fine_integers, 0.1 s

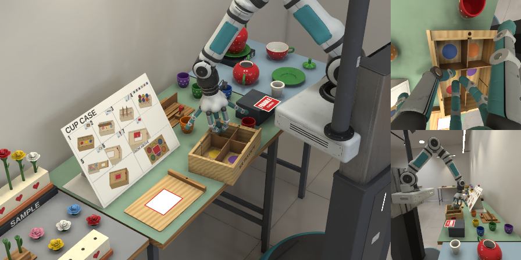R 410 208 104, -19 -12 -98, -80 59 8, 12, tips 0 -14 147, 107 -35 134, 9 11 147, -9 11 146, -111 -36 131. Base. Camera -849 1550 1435, 58 -56 -59, -70 -71 -1
41009,20765,10405,13251,-26000,266,1230,0,-1426,14658,10702,-3495,13439,893,1103,14686,-879,1089,14644,-11079,-3575,13085,0,0,0

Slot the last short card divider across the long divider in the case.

41014,20778,10643,13236,-25964,268,1200,0,-1407,14649,10936,-3600,13211,836,1151,14720,-879,1072,14643,-11224,-3651,12919,-18,-30,0
